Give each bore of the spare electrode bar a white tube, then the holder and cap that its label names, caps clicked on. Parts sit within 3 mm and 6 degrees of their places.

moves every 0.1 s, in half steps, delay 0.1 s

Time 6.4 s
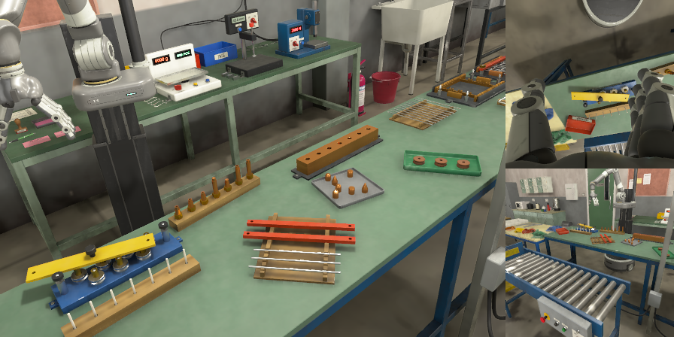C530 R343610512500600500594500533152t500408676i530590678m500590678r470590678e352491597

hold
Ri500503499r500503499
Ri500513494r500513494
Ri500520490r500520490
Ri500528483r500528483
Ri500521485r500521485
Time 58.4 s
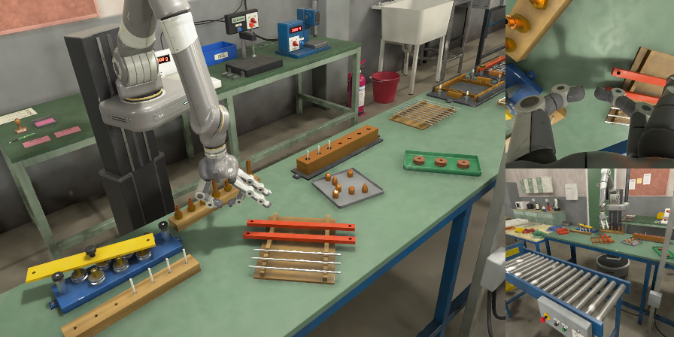C530 R468673499503600500600497499014t500480658i530625657m500518660r470625657e442511522

R429502421499500498500
R431502420
R429502421
R430502422500500497500
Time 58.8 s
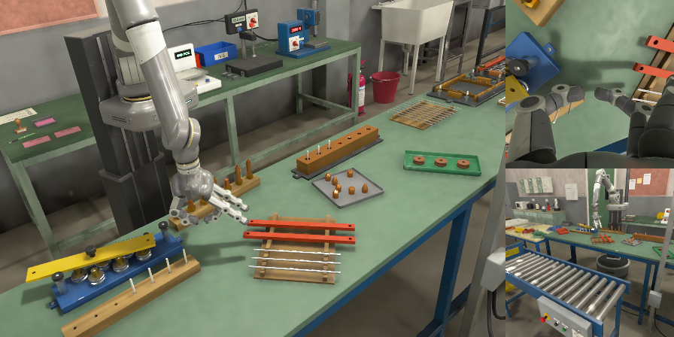C530 R452674481504600500600496500014t500480658i530625657m500518660r470625657e427513512

R430502422e437518469
R429502421e445518473
R432504421
R432504421
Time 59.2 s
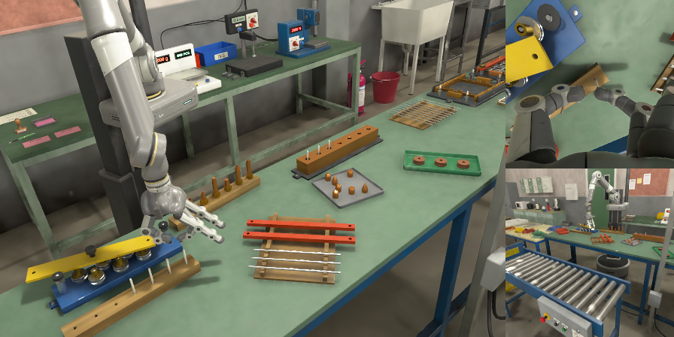C530 R436675464505600500600495500014t500480658i530625657m500518660r470625657e413517505

R430504422499502498500
R431504424
R435504429
R447506442
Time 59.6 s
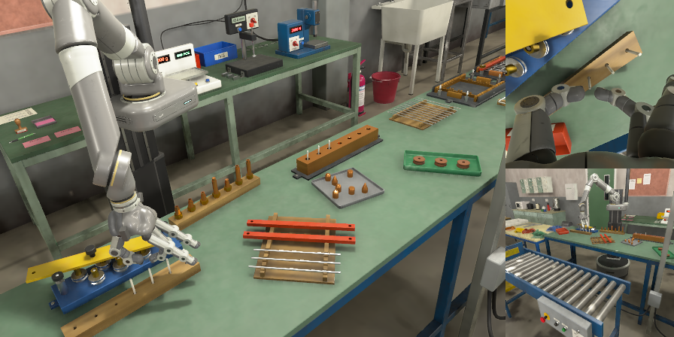C530 R422675448506600500600494499014t500480658i530625657m500518660r470625657e400523499

R463508457
R479506475
hold
hold
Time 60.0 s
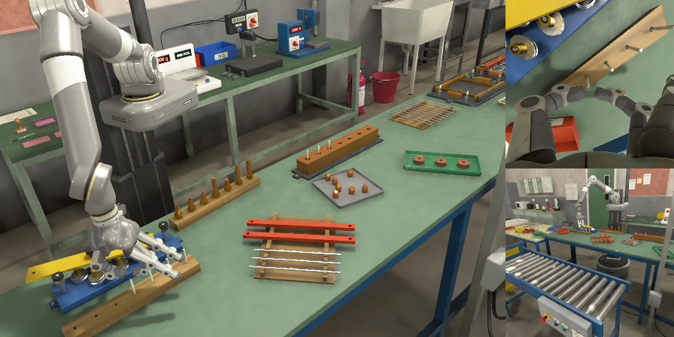C530 R413677438506600500600494499014t500480658i530625657m500518660r470625657e394529496

hold
hold
R500514500
R498528501
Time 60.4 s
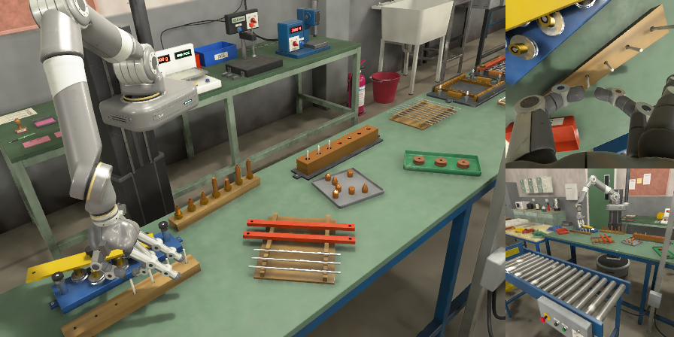C530 R413677438506600500600494499014t500480658i530625657m500518660r470625657e394529496

R500532500
R500528500t500504500m500496500
R500516500m500495500
R501506502t500504500m500495500
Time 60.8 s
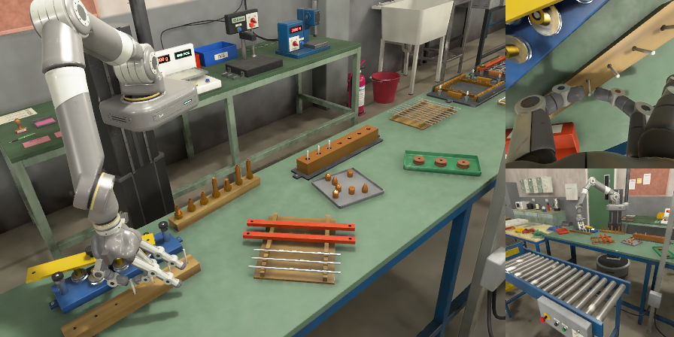C530 R413684439506600500600494499011t500482658i530625657m500516660r470625657e394533493

Rt500504500m500495500
Rt500504500m500495500
Rt500504500m500495500
Rt500500499m500498499
Rt500502498i500496503m500495496r500496504
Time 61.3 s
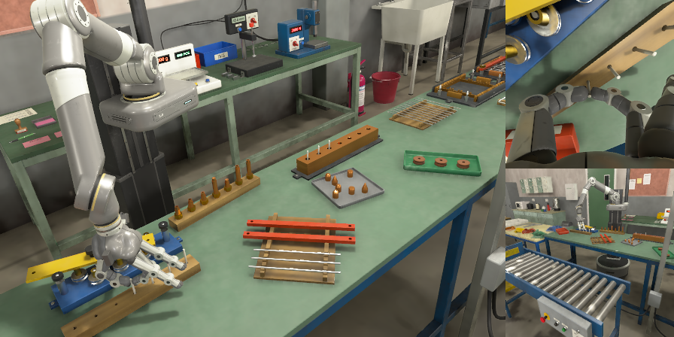C530 R413684439506600500600494499002t500486658i530625657m500511661r470625657e394533493

R500500500t500504496i500493506m500492494r500493506
Ri500493506m500492495r500493506
R500494500t500505498i500492506m500491496r500492506
R500486500t500505498i500492506r500492506
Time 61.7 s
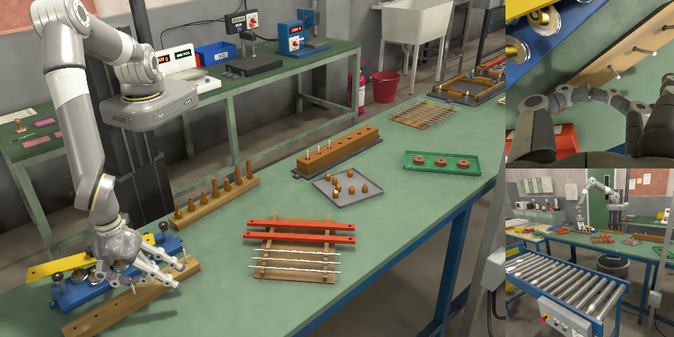C530 R413684439506600500600494499000t500486657i530620661m500510659r470620661e394533493

R500482500i500492506r500492506
R500482500i500492505r500492505
R500482500i500492505r500492505
R500482500i500492505r500493504
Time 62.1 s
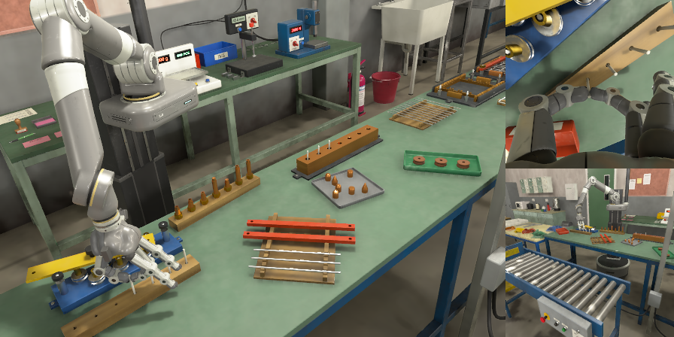C530 R413681439506600500600494499000t500486657i530609669m500509660r470610669e394531494

R500482500i500492504r500493504
R498482501
R498482501
R500482500i500495502r500497501
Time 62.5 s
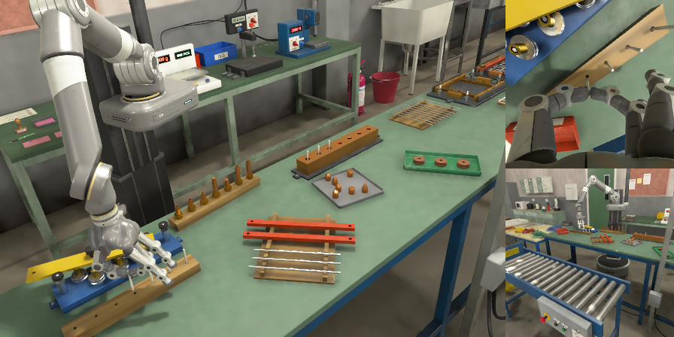C530 R413677439506600500600494499000t500486657i530599674m500509660r470601674e394528496

R500482500
R501480502r500497501
R501476502r500496501
R506472505
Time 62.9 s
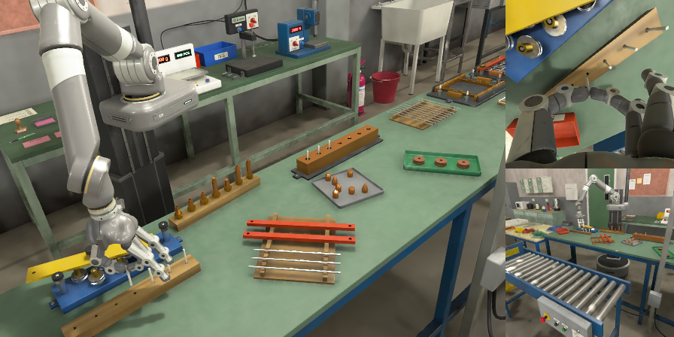C530 R413672439506600500600494499000t500486657i530595676m500509660r470598675e394525498

R523462525
R543454545
R558456562
R565464571
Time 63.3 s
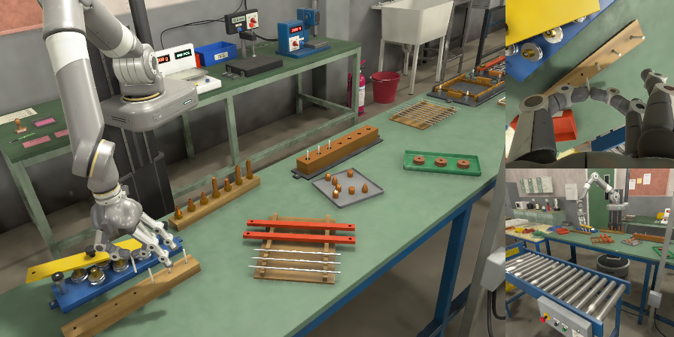C530 R418664444506600499600494499000t500486657i530595676m500509660r470594676e397518504

R570474575
R571480577
R571482579
R571484579
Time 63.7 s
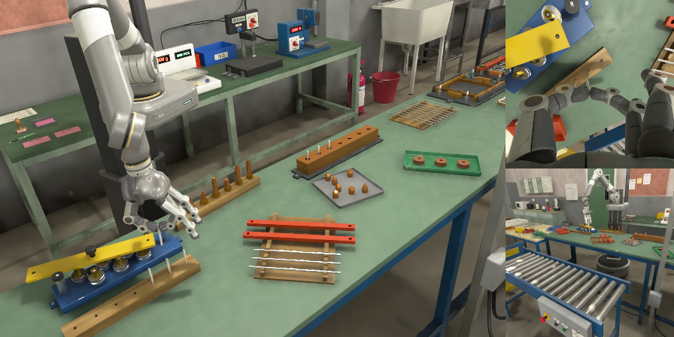C530 R434658460506600499600494499000t500486657i530595676m500509660r470594676e406508513

R573488578
R573490578
R573490578
R573490578
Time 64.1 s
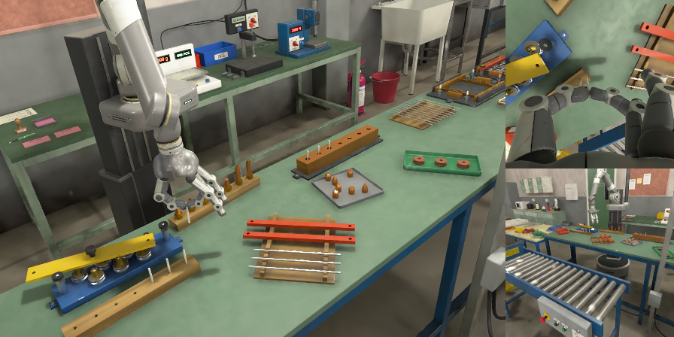C530 R450655478506600499600494499000t500486657i530595676m500509660r470594676e415502522

R573494578
R573494578
R573496578
R573496578
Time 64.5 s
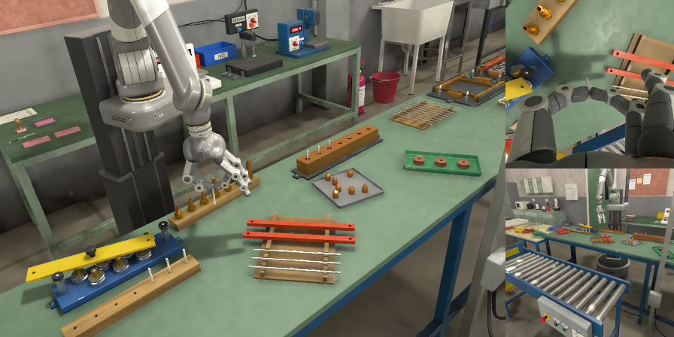C530 R466653496506600499600494499000t500486657i530595676m500509660r470594676e425499531

R571498579
R573498578
R573498578
R573500578
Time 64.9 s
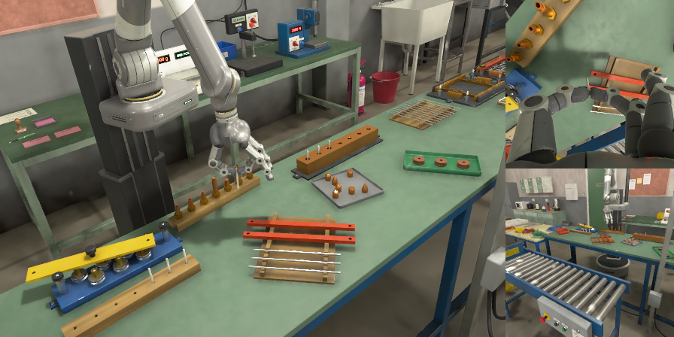C530 R483652513506600499600494499000t500486657i530595676m500509660r470594676e435498538

R573500578
R574502580
R573502578
R573502578
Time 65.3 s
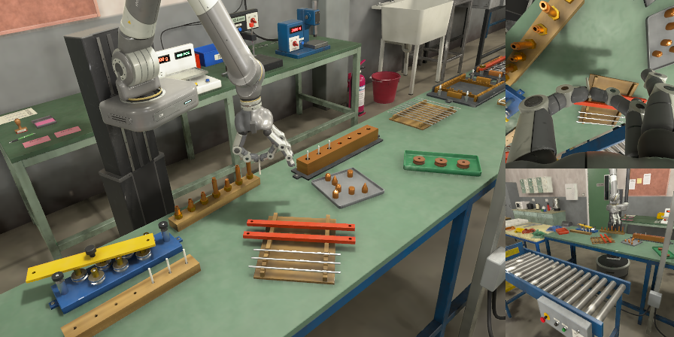C530 R499652531506600500600494499000t500486657i530595676m500509660r470594676e445500546

R573502578
R573504578
R573506578
R573506578
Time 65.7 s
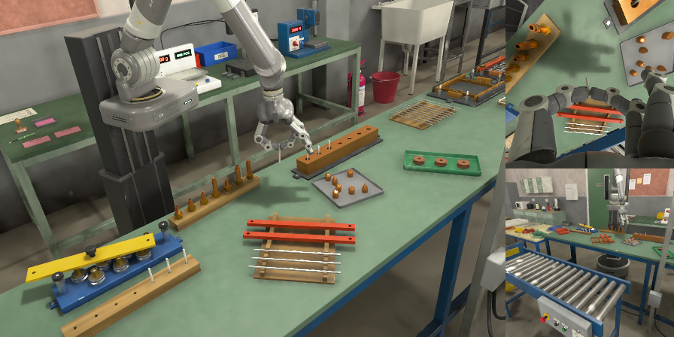C530 R516653548506600500600494499000t500486657i530595676m500509660r470594676e456503554

R571506577
R571506579
R571508579
R573508578
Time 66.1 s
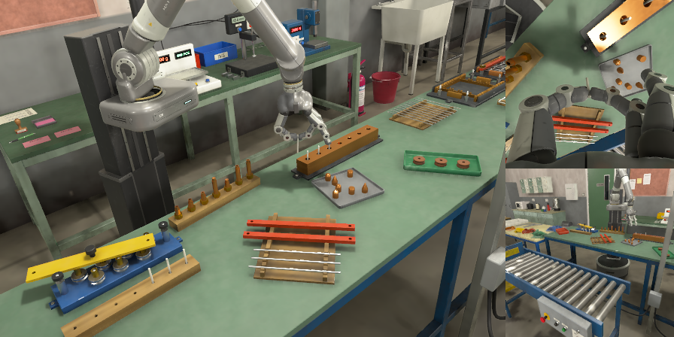C530 R532655566505600500600495499000t500486657i530595676m500509660r470594676e466509562

R573510578
R571512577
R571514577
R571516577
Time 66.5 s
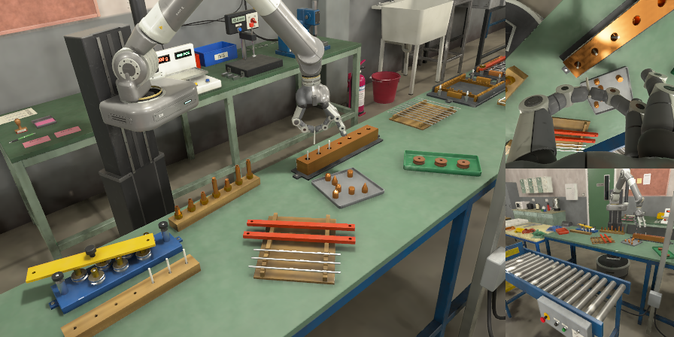C530 R549657584505600500600495499000t500486657i530595676m500509660r470594676e476518571

R571520577
R570522575
R565528571
R556532563
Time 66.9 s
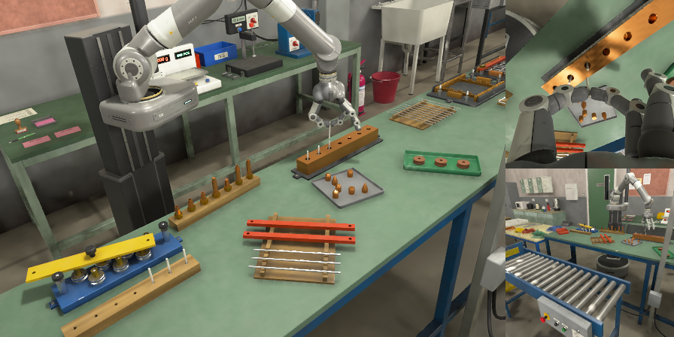C530 R565661601505600500600495499000t500486657i530595676m500509660r470594676e486531581

R538532541
R521528522
R508516507
R503504500
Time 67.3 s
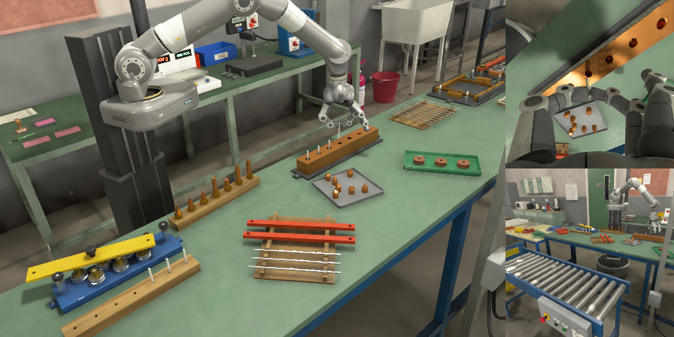C530 R574669611505600500600495499000t500486657i530595676m500509660r470594676e492543588

hold
hold
R499512498500500497500
R500524500502500496500
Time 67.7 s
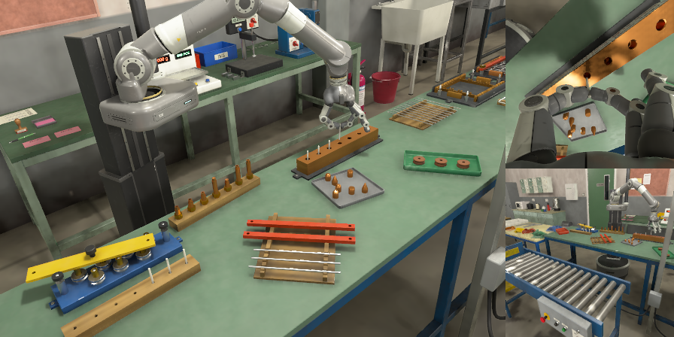C530 R574669611506600500600494499000t500486657i530595676m500509660r470594676e493543588

R500534500
R500538500
R500536500
R499528498
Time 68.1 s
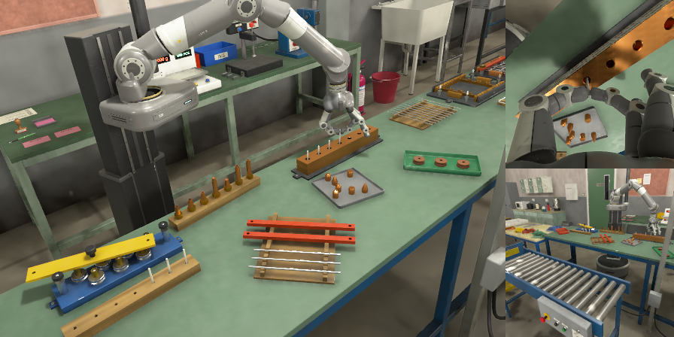C530 R574676611508600501600492499000t500486657i530595676m500509660r470594676e494547588

R499520498
R499518498
R500510500
R500504500t500503498m500493496
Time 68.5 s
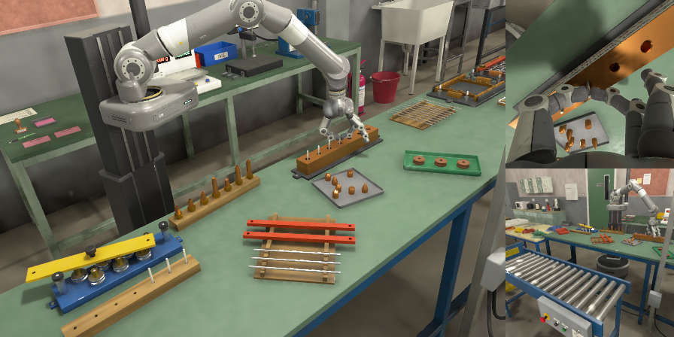C530 R574681611508600501600492499000t500486657i530595676m500509660r470594676e495551588

Rt500501500m500498499
R500500500t500499500m500501500
R500494500t500498500m500502500
R500486500t500496500m500503500
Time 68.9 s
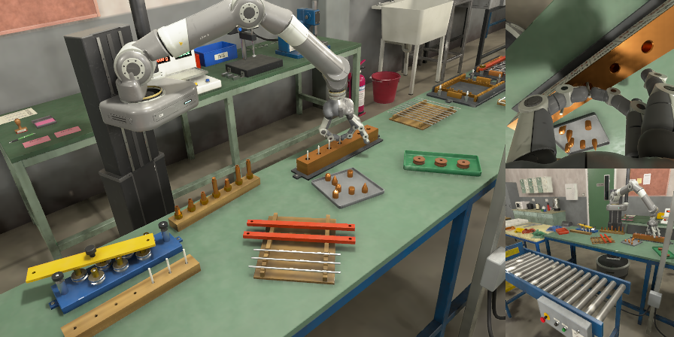C530 R574682611508600501600492499002t500485657i530595676m500511660r470594676e495551588

R500470500500500503500t500496500m500503500
R499462498499500508500t500505500i500530481m500496500r500531481
R493470498498500514500t500506500
R487486500499500516500m500495500
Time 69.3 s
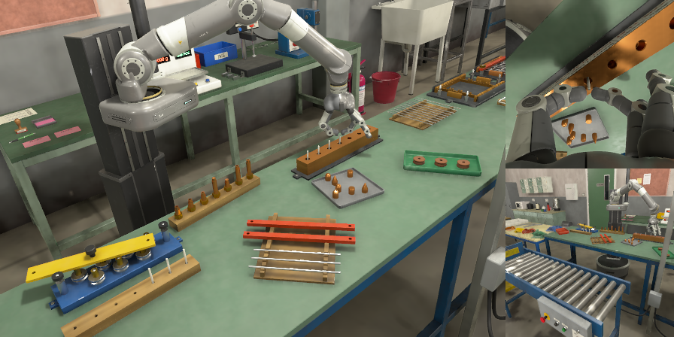C530 R574676611505600500600495499006t500483657i530602673m500512660r470602673e495548588

R490498500500500510500t500504500m500497500
R497504500t500504500
R500510500t500501499m500496498r500501499
R500518500t500501499i500496503r500497502
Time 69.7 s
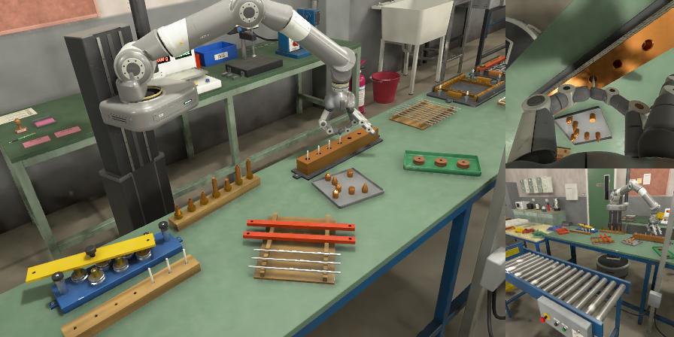C530 R572675611498600500600502499000t500488658i530624658m500509661r470623658e495550588

R503522500i500495505m500495498r500496504
R503520500i500495504r500496503
R499518498i500493505r500499501
Rt500501500i500494505m500499501r500498501
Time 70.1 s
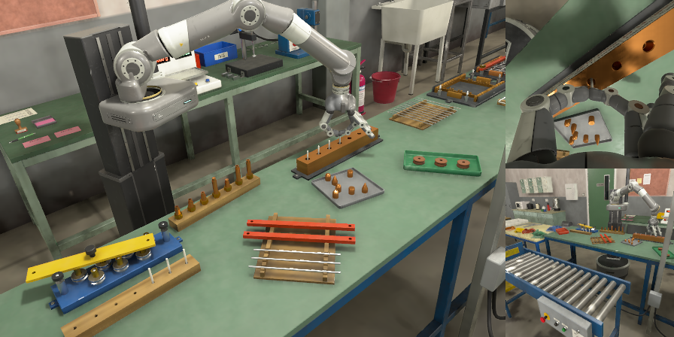C530 R573677611498600500600502499000t500488657i530619662m500506658r470618663e496553588

Ri500494505m500499501r500497502
Rt500501500i500495503
Rt500500499i500500499m500500501r500496503
R494506499i500501499r500496503
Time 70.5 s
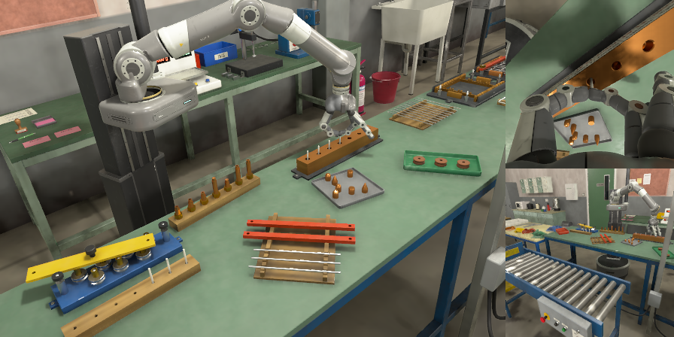C530 R573678611498600500600502499000t500487657i530612667m500506657r470615665e496553588

R493498500i500499500
R494490499m500500501
R497484500
R499478498t500498500i500503498m500502500r500503498
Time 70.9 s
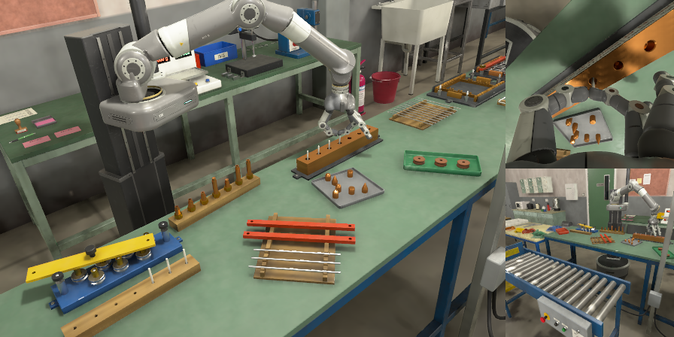C530 R572676611498600500600502499000t500487657i530610667m500507659r470611668e496551588

R500474500t500494501i500510493m500508501r500509493
R500470500t500492501i500514490m500511501r500512490
R500468500r500510491
R500456500t500497500r500506495
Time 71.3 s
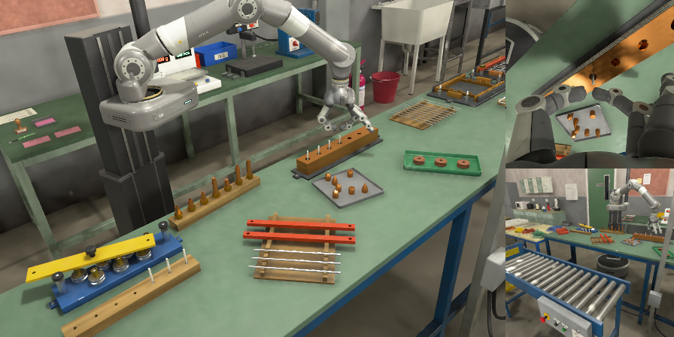C530 R572671611498600500600502499008t500482657i530619661m500514660r470619662e494548588

R500446500t500499500
R497452500
R499468498
R500484500t500501500m500499500
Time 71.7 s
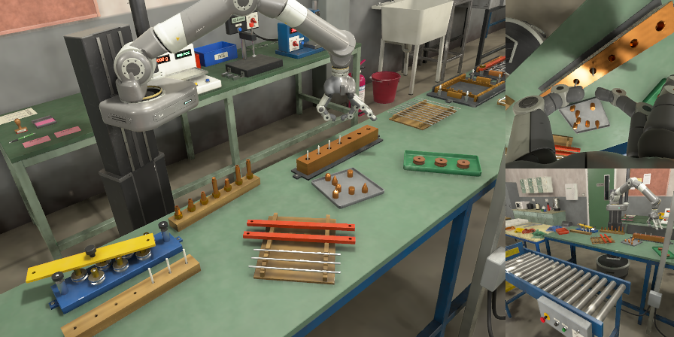C530 R572660611498600500600502499016t500479657i530625657m500519660r470625657e492542587

hold
hold
hold
B500500498
B500500494
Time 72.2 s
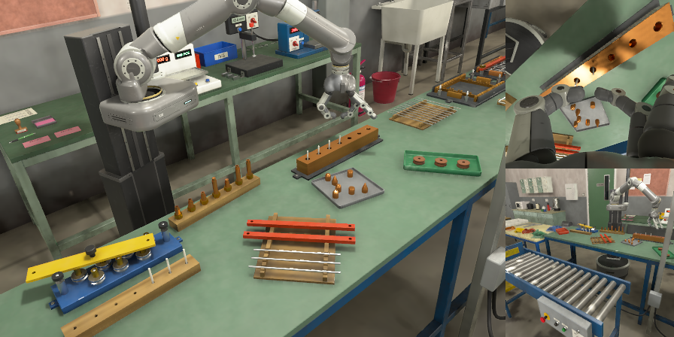C530 R572659611498600500600502499015t500480657i530625657m500518660r470625657e491541587

B500500487
B500500479
R502500496 B500500472
B500500466
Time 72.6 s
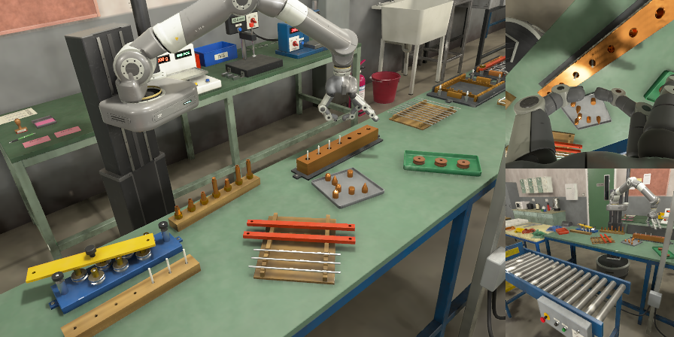C530 R573659606498600500600502496015t500480657i530625657m500518660r470625657e491541584

B500500461
R499500498 B500500455
B500500449
B500500443
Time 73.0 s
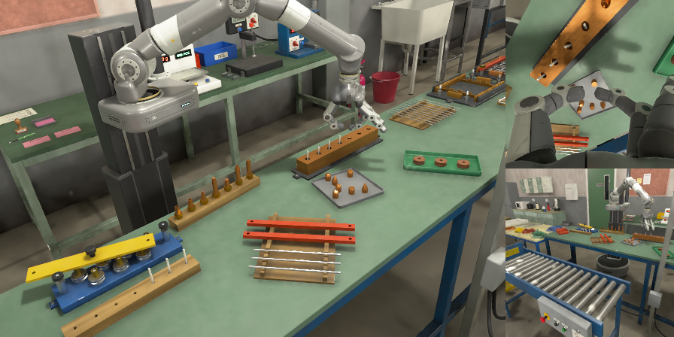C530 R574659582498600500599502483015t500480657i530625657m500518660r470625657e491541572

R499500498 B500500439
B500500434
R499498498 B500500431
B500500427
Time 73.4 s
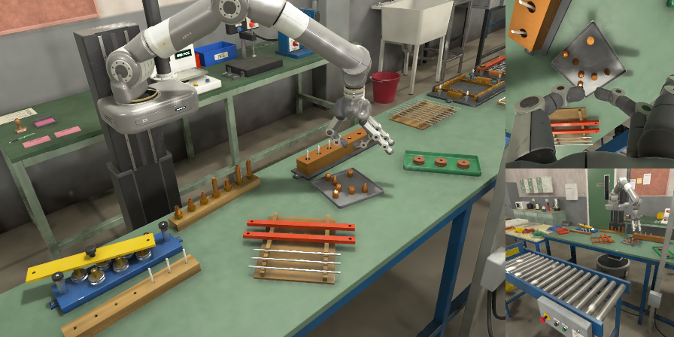C530 R571659552498600501595502468015t500480657i530625657m500518660r470625657e486541553

B500500424
B500500421
B500500420
B500500420
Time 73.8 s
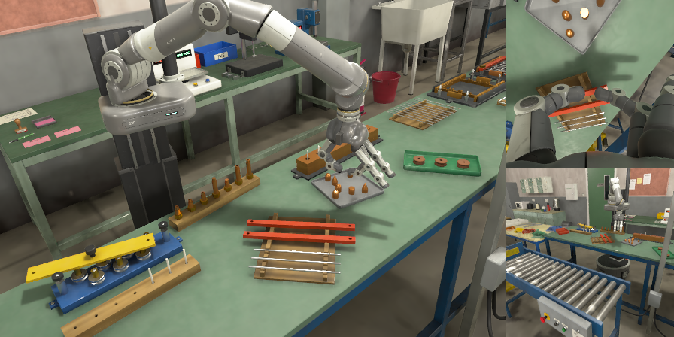C530 R557659506498600501583502444014t500480657i530625657m500518660r470625657e476541532

B500500419
B500500418
R497500500 B500500418
B500500419
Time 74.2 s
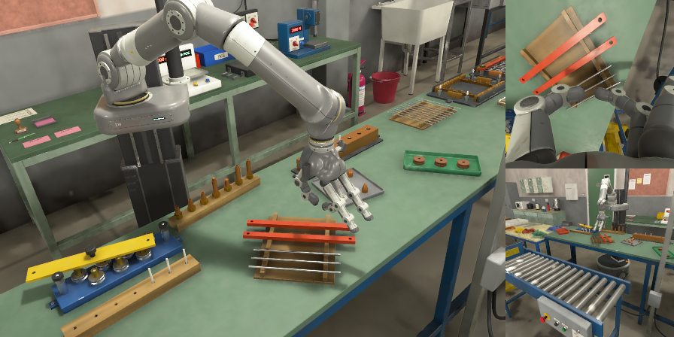C530 R536659472498600502568502427014t500480657i530625657m500518660r470625657e461541512

B500500421
B500500424
B500500427
B500500430
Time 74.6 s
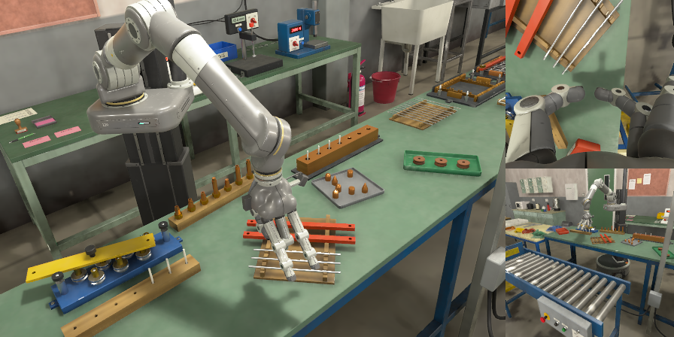C530 R499659437499600502546503411014t500480657i530625657m500518660r470625657e441541498

B500500434
R501500502 B500500438
B500500443
B500500448
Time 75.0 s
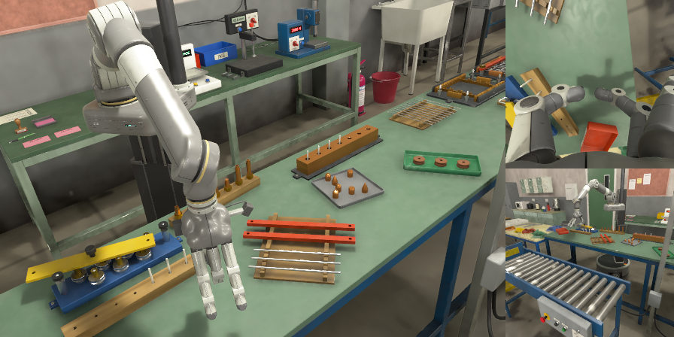C530 R470659420499600502528502404014t500480657i530625657m500518660r470625657e422541490

B500500454
B500500460
R503498500 B500500466
B500500472
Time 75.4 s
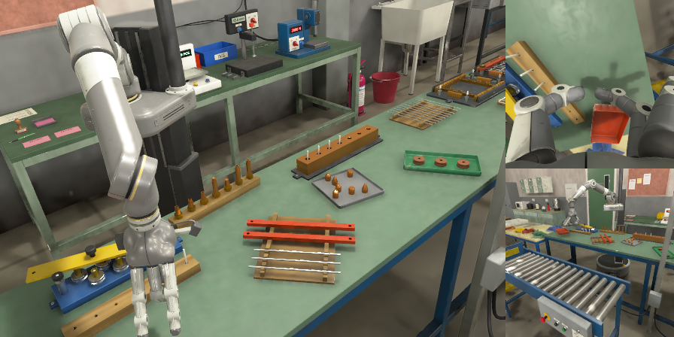C530 R443659410500600502513502401014t500480657i530625657m500518660r470625657e408541486

B500500479
B500500486
R503500500 B500500493
B497500498
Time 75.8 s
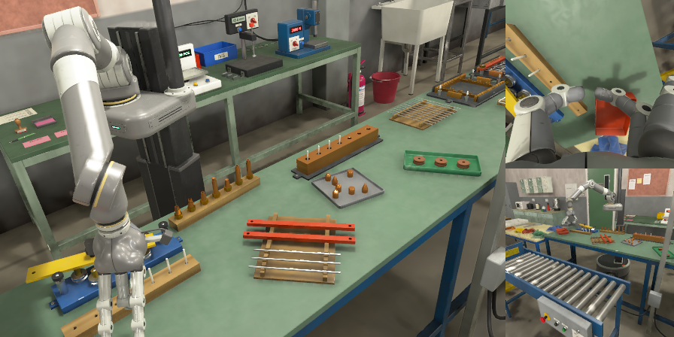C530 R429659406500600502505502400014t500480657i530625657m500518660r470625657e401541485

R501500502 B489500500
B477500500
B465500500
B455500501
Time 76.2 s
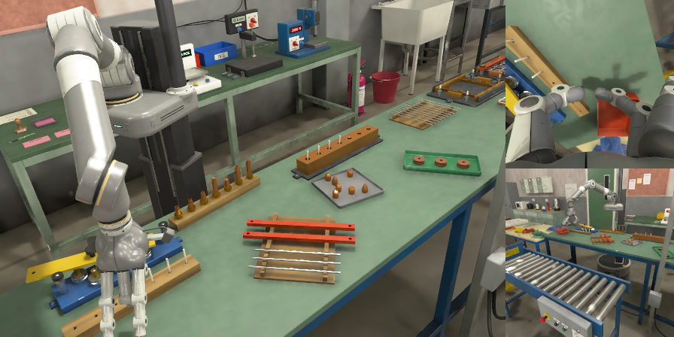C530 R431659410500600503504503400014t500480657i530625657m500518660r470625657e403541490

B447500501
B441500500
B438500500
B438500500
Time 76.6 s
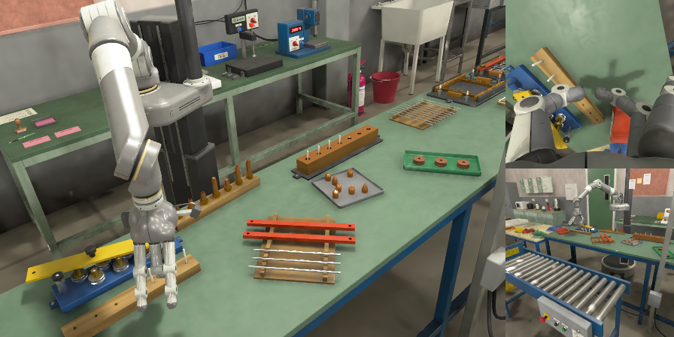C530 R443659430500600503505503400014t500480657i530625657m500518660r470625657e415541509

B439500500
B443500500
B449500500
B458500500
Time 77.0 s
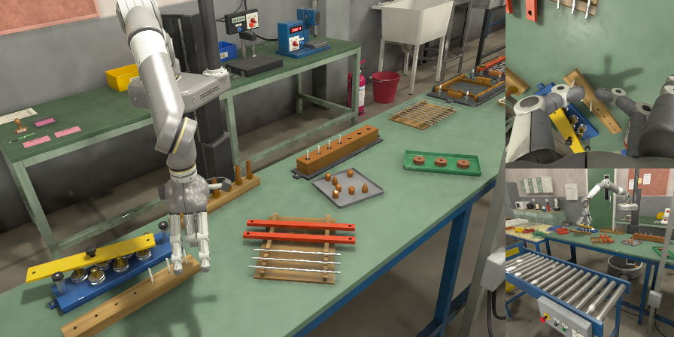C530 R458659453500600502505502400014t500480657i530625657m500518660r470625657e430541532

B468500500
B479500500
hold
B499500506
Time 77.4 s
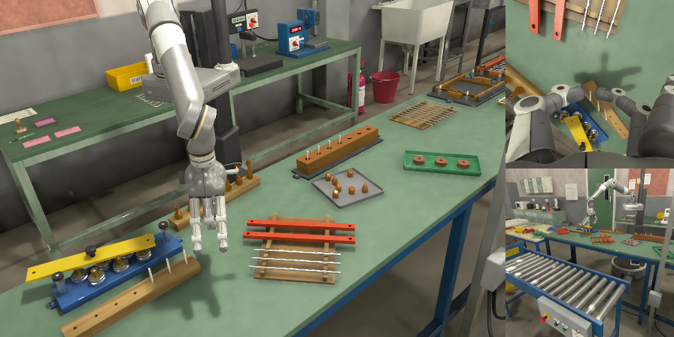C530 R466659466500600502505502400014t500480657i530625657m500518660r470625657e438541545

B501500518
B500500531
R508498504 B500500543
B500500553
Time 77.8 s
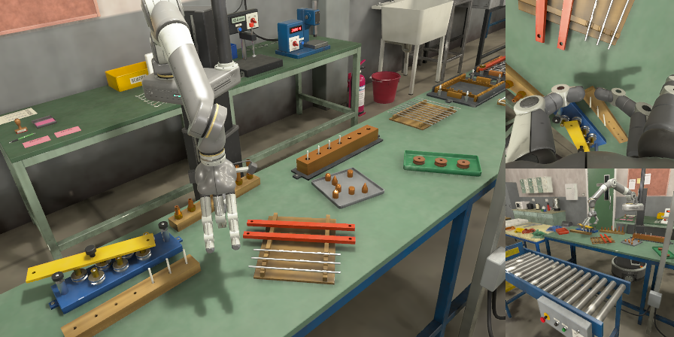C530 R471659467500600502508502400014t500480657i530625657m500518660r470625657e442541546

B500500561
R501500502500498500500 B500500568
B500500572
B500500573
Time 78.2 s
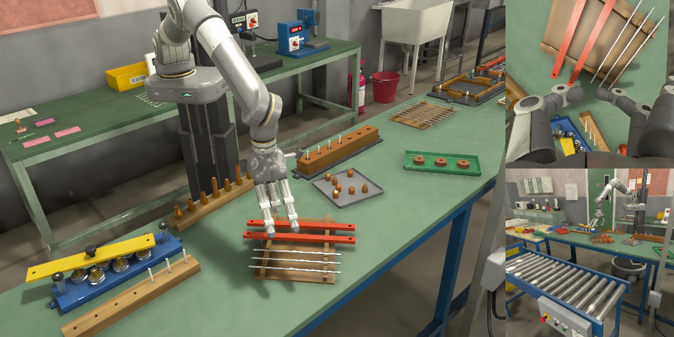C530 R507659479500600502528503404014t500480657i530625657m500518660r470625657e461541550

B500500572
B500500569
B500500564
B500500556
